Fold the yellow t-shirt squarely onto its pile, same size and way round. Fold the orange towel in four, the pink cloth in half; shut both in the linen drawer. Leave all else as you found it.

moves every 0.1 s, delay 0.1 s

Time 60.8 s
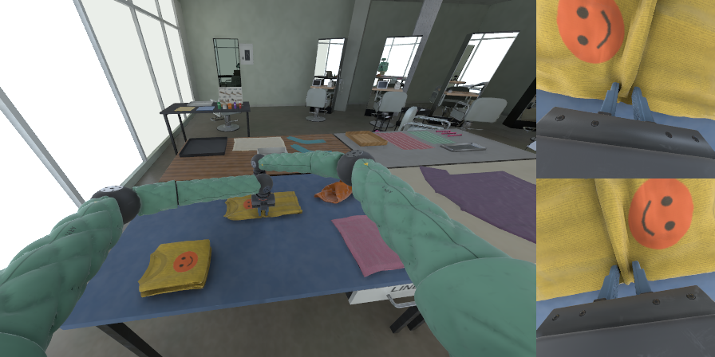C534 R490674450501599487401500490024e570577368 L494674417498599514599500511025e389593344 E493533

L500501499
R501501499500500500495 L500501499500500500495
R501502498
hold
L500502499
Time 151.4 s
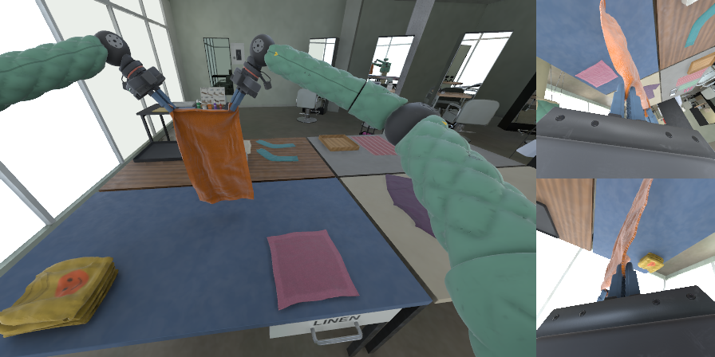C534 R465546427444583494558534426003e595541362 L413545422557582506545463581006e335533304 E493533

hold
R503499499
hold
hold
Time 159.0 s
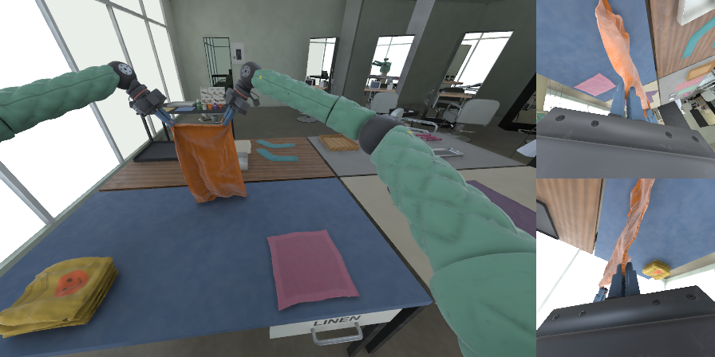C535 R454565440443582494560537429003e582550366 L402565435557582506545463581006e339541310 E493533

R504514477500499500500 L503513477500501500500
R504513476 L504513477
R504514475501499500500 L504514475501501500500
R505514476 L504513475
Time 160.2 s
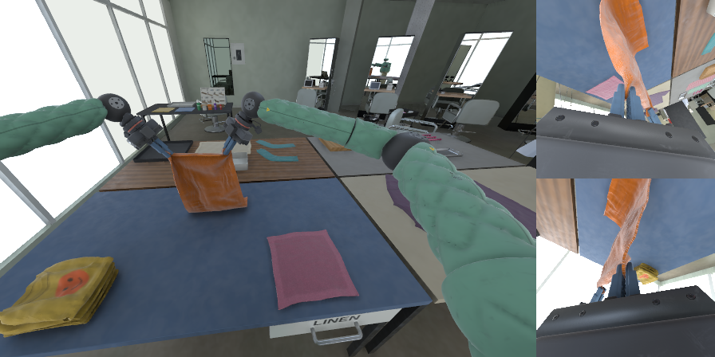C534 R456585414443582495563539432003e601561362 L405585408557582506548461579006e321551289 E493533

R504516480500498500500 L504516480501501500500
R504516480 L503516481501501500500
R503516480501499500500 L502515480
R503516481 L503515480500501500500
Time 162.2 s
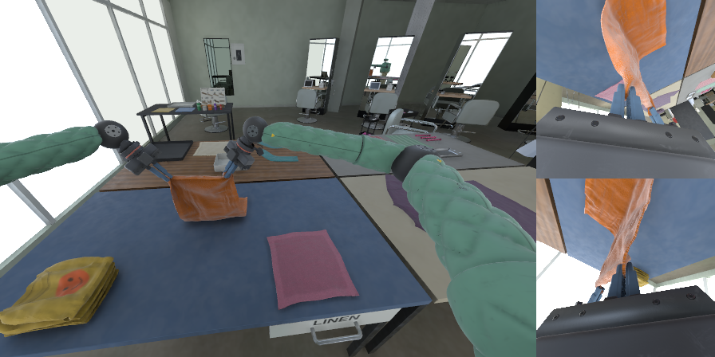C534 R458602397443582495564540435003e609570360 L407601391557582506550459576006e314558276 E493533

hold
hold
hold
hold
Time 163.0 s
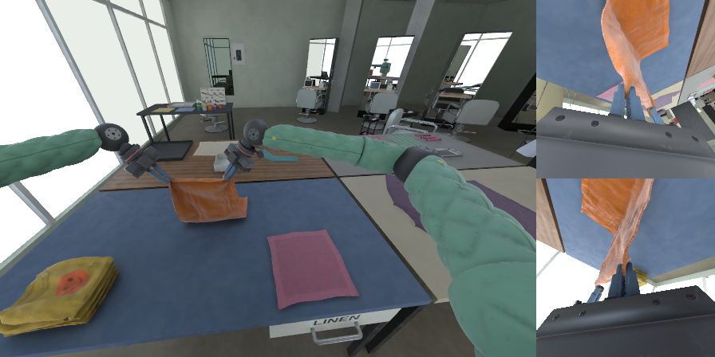C534 R459604394443582494565541435003e610570359 L407604389556582506551460576006e314558275 E493533

R503518480 L502517480501501500500
R503517481501498500500 L503517480501502500500
R503517481501498500500 L503517481501502500500
R503518480502498500500 L504518481501502500500
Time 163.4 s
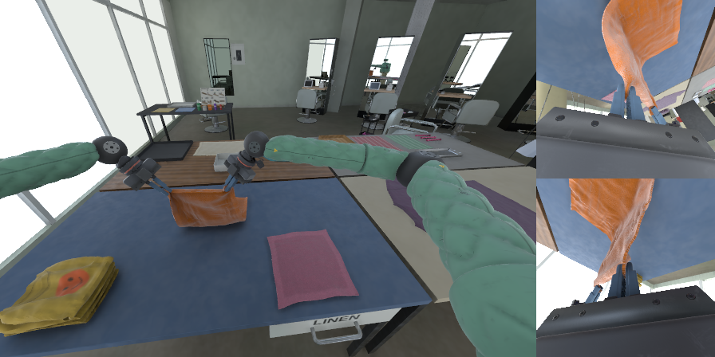C534 R459612386443582494566542438003e613574358 L408612381557582506553458574006e311560270 E493533

R503517481501498500500 L503517480
R503517480501498500500 L503517480501501500500
R504517479501498500500 L503517480501502500500
R504518480502498500500 L503517480501502501500
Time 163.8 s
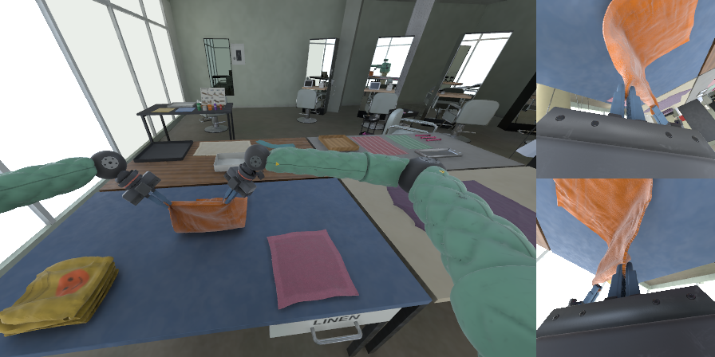C534 R460620378443582494568543441003e615578357 L409620373557582506555457572006e309563264 E493533

R503517481502498500500e502510498 L503517480501502501500
R503517481501497500500e500508499 L503517481501502501500
R504518480501497500500 L503517480502502501500
R504517480502498499500 L503517480502503501500
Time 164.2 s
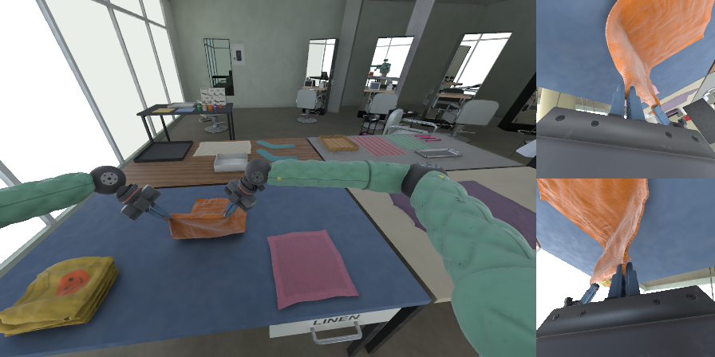C534 R461629370443582494570544444003e617581355 L409629365556583505557456569006e307566259 E493533

R503516480502497499500 L503516480502503501500e500502497
R503517480502497499500 L503516480501503502500
R504517480502497499500 L503517480501502502500
R504517480502497499500 L504517480502502501500
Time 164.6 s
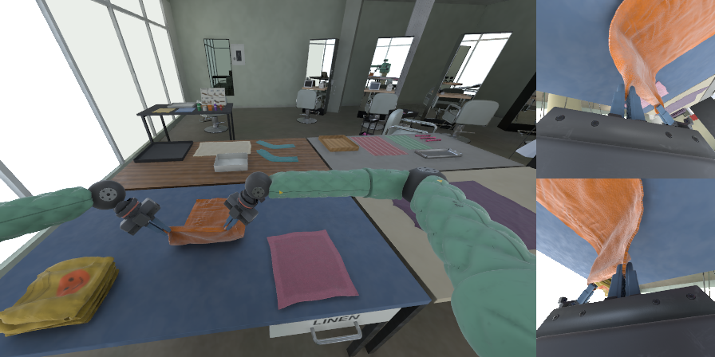C534 R461636363444583494572545447003e618585355 L410636357555583505561456566006e306567254 E493533

R503517479502497499500 L503517479502503501500
R503517480502497499500 L503516480501503502500
R503517480502497499500 L503517480501503502500
R503517479502497499500 L503517480502503502500
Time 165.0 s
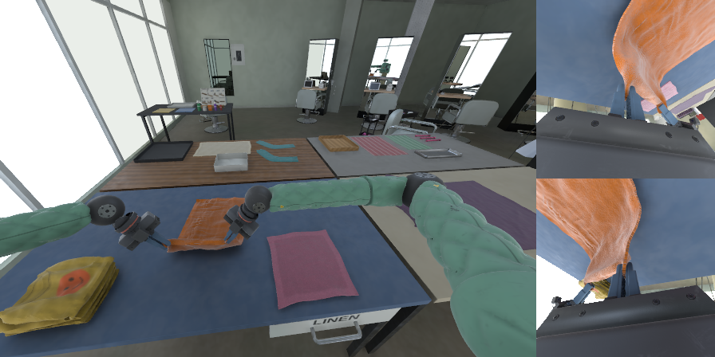C534 R462645353446584494575545452003e618589354 L411645348553584505564456562006e305569249 E493533

R503517479502497499500 L503516479502503501500
R504517480502497499500e497508500 L503516480502503501500
R504518480503496499500 L503517479502504502500
R503517480503495499500 L503516480502505502500
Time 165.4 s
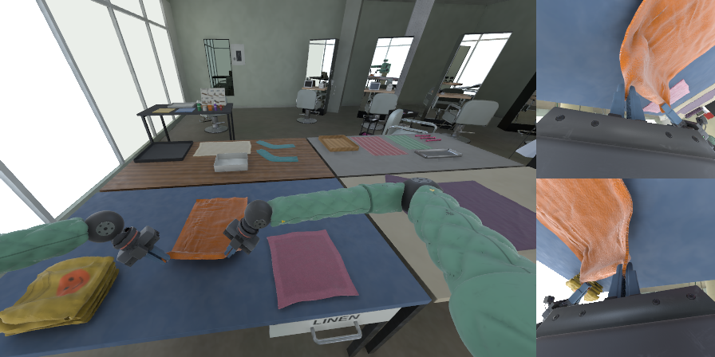C534 R463653345448585495578545457003e618593353 L412653339552585505568455558006e304571245 E493533

R503516480503495499500 L503516480503505502500
R504517480503496499500 L503517480503504502500e500501498
R504517480503496499500 L503517479502504502500
R504516479503495499500 L503515479502505501500
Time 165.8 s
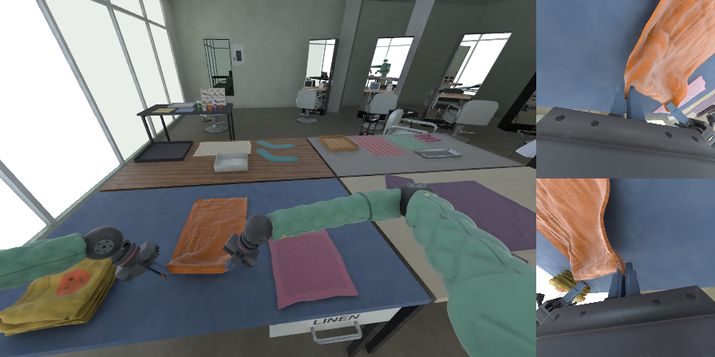C534 R464661336449586495582546465003e617598352 L413661331550586505573455551006e304572241 E493533

R503516479503495500500 L503515479503505501500
R503515479503495500500 L503515479503505501500
R503512483502496500500 L503512483502504501500
R503508488501497500500 L502508488501503500500
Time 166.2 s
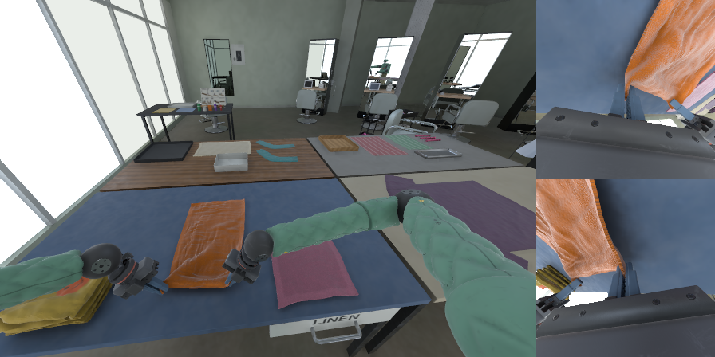C534 R465668329450586495584547472003e616603351 L413667323550587505577454544006e303573238 E493533

R502503493e497500501 L502503494
R501500497 L501500497
hold
hold
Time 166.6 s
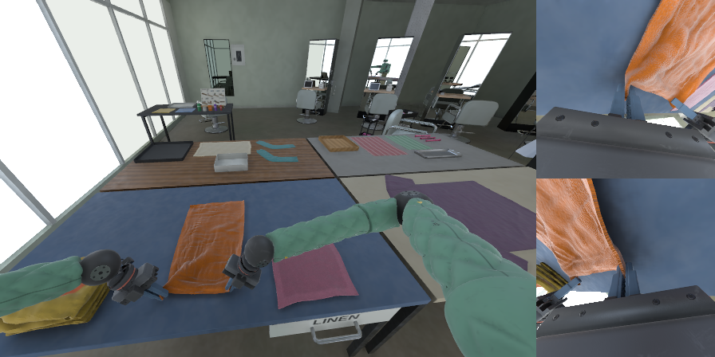C534 R465670326450587494585547474003e615605351 L414670320550587504578453542006e303574237 E493533

hold
R501499499501500500500
hold
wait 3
R501498499500500500510 L501499499501500500504
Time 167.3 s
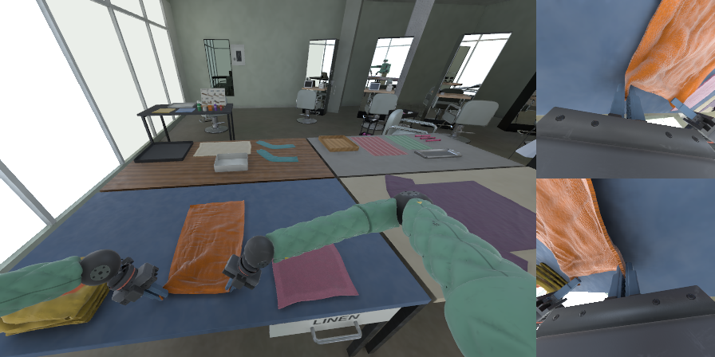C534 R465670326450587495585547475003e615605351 L414670320550587504578453542006e303574236 E493533

R502498499500500500514 L500499498501500500512
L499498498
R502498498500500500509 L499498498500500500517
R503498498 L499498498
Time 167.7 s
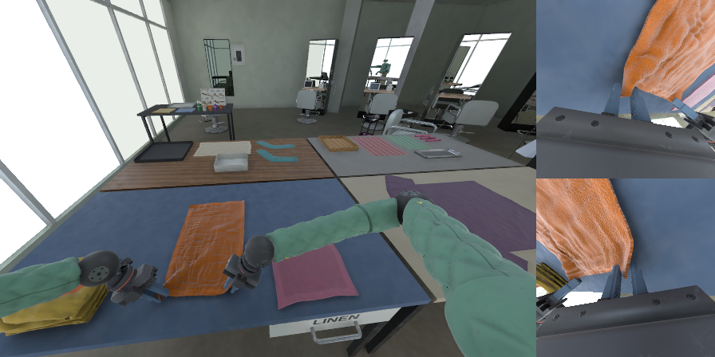C534 R466670326450587495585547474025e615605351 L413670320550586505578453542026e303573236 E493533

hold
L500498499
hold
hold
hold
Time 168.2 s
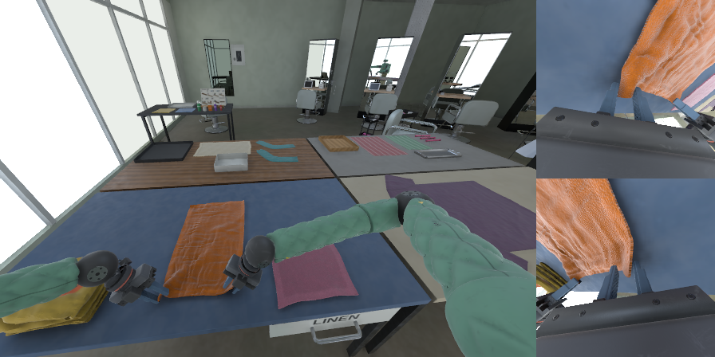C534 R466670325450587495585547474026e616605351 L413670320550586505578453542026e303573235 E493533

hold
hold
R501499500
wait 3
R503497498500500501503 L499496497
R506494498500500501505 L496493494500500501505
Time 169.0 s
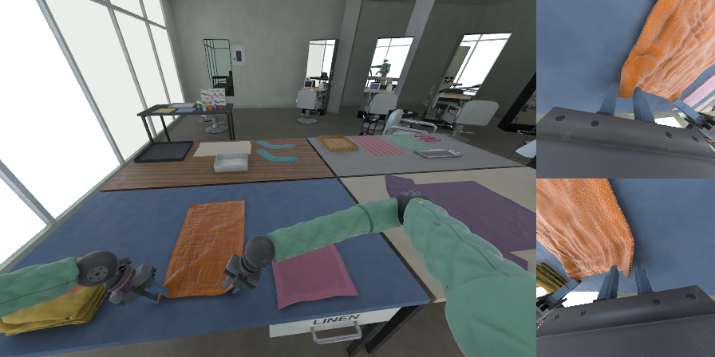C534 R466670326450587495585547474026e616605351 L413670320550586505578453542026e303573235 E493533

R510490498 L494490493501501501500
R512487498500500500506 L493487493501502500509
R512485498 L491485495501502500500
R511484500500501500500 L490485496501503501500
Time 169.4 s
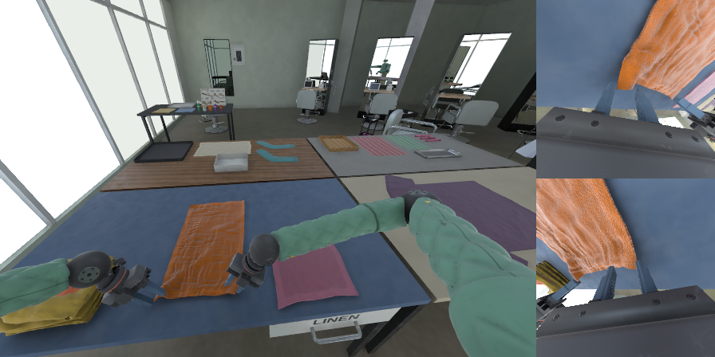C534 R470667325450586495584547474035e620602350 L410666317550587505579453540035e302572229 E493533

R510483502498505498500 L491484499503507503500
R510483504496509495500 L491482501505512504500
R509482507496511494500e499484506 L490481504506514505500
R508481509496511495503 L489480506506514506503
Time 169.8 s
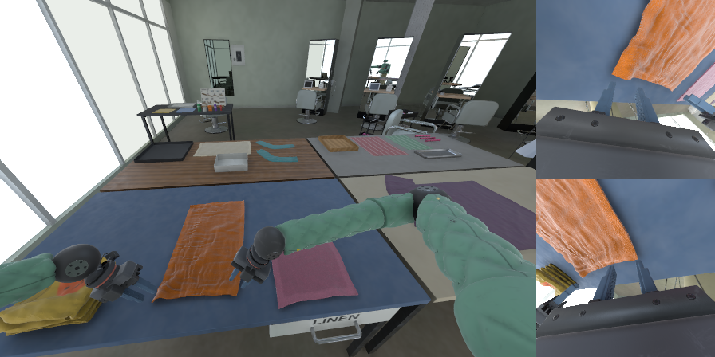C534 R474660326452588496584544467035e623598349 L405660317547588504584454530035e302569224 E493533

R508480510495511495500 L490479508506514506500
R508480511495511495500 L491480509506515505504
R507481513496511495500 L492481511506515505500
R506483514496510495500 L493483512506514506500
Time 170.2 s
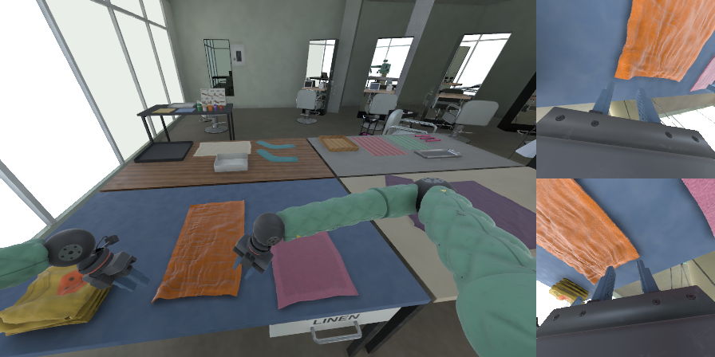C534 R477652331459591497580534450038e624591351 L400651321540591502591460506039e302568224 E493533

R505485514496510495500 L495485513506514506500
R504487514496511495503 L497487513506515505500
R504489514497510495500 L499489512505515504500
R504490515498510496500 L499490513504515504500
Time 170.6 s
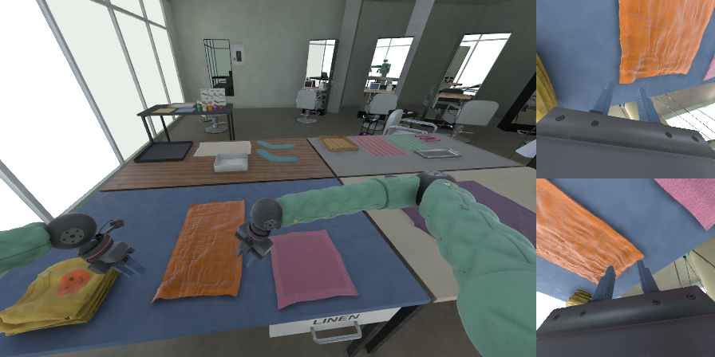C534 R479645337465594497573525436041e623586352 L397645327534594503593467482039e302568228 E493533

R503490516498510497500 L499490515503516504500e501498526
R503490517498510497500 L499490516503515504500e502496527
R503490518498510496500 L500490517504516504500
R502491519498510496500e494491505 L499491517504516504500
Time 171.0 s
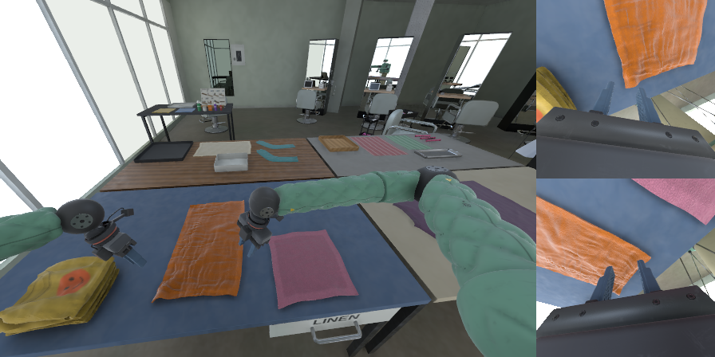C534 R480642345470596498563518425041e622583353 L397641334529596500587474459039e303567236 E493533

R502492520498510496500e493491505 L499491518504516504500
R502492521498510497500e493493504 L499492518503515504500
R502492521498510497500 L499493520503515503500
R501493522499510496500 L499493521504515503500
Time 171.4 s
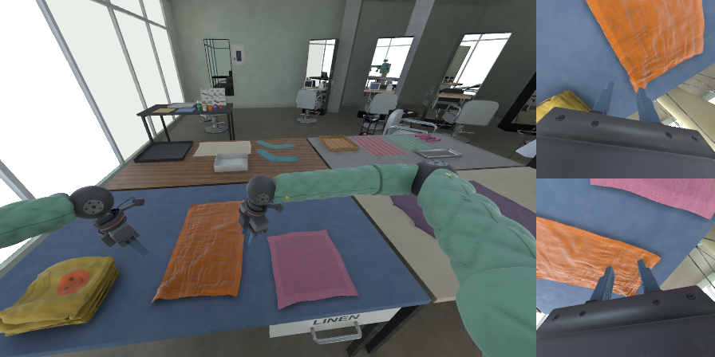C534 R481638354476597499551512415041e620578355 L396638342523597499576482438039e304566245 E493533

R500494524498510496500 L499493522504516504500
R500495524498509497500 L498494522504515504500
R500496525499509497500 L498495523504515504500
R499496525499510496500 L498496522503515504500
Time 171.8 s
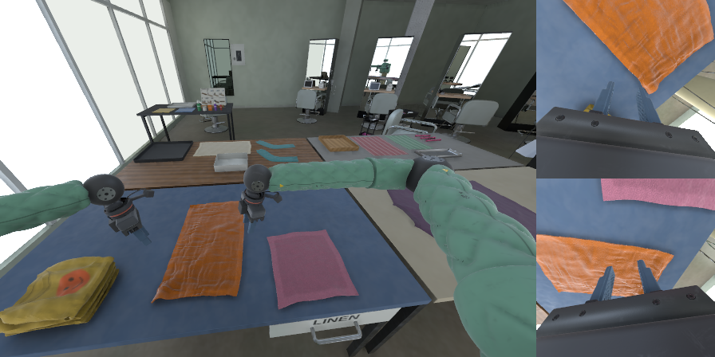C534 R481636364481598499539506408041e617576356 L395636352518598500560489421039e306565254 E493533

R499496520499508497500 L499497518503512503500
R500498514499505498500 L500498513502508502500
R500498507499503499500 L500498507501505501500
hold
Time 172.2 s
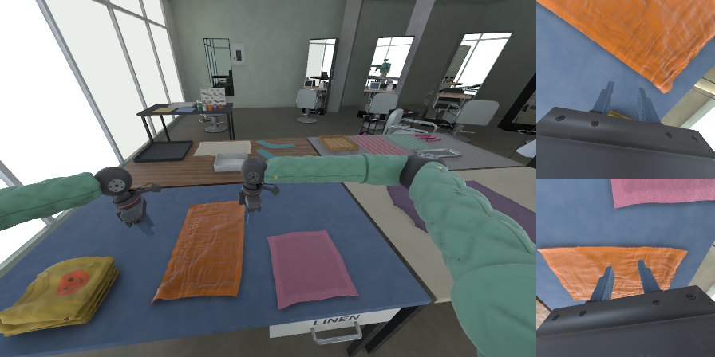C534 R481636373486599499528503404041e614575358 L394636360514599500544494411039e308565261 E493533

hold
hold
R497505502501501499500 L504505505501502501500
R492513506501502498503 L507512512501505503504e507500524
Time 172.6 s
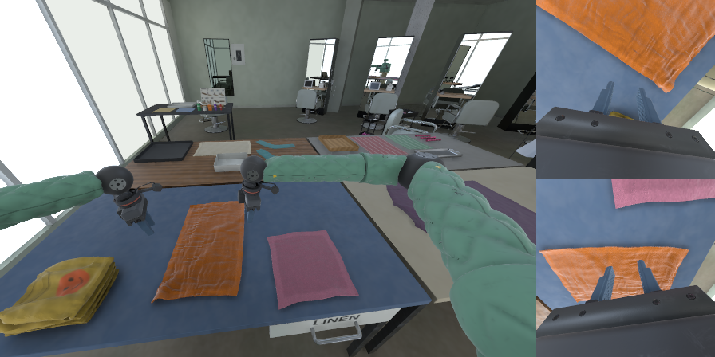C534 R480635374486599498527502404041e613575358 L394635360514599501543495410039e308565262 E493533

R486520509500504497500e476507509 L509518519500507504500
R483524511500505496503 L511522524500510504503
R483524511501506496500 L511525523501511504500
R485523510501506496500 L510523520501510505500
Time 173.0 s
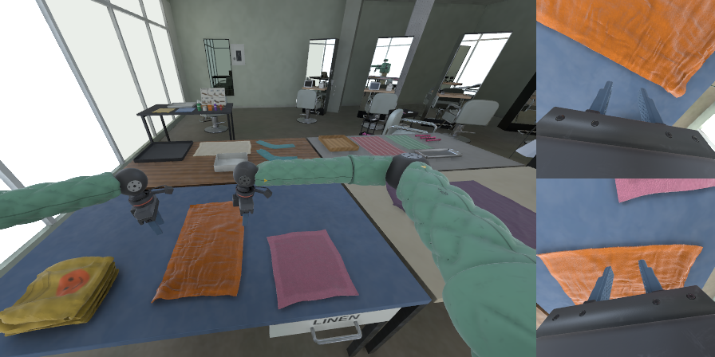C534 R474644378490600499522501402045e604577361 L397643369509600500533497406045e312566273 E493533

R487521507501505496500 L510521516501511505500
R490520505500505496503 L508520512501511504503
R493520503500505496500 L506519508501509504500
R495519502501504497500 L505518505501507503500
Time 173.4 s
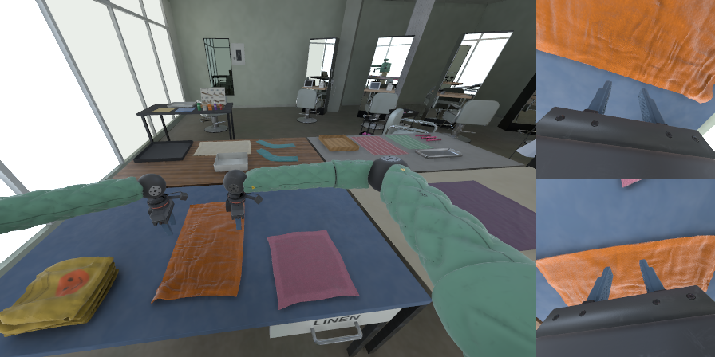C534 R468654382497600500514500401048e594581364 L401654376503600500517499401048e318569284 E493533

R496518501 L505518502
R497517501 L503517501e508507513
R498517500 L503516501
R498516499 L503515500
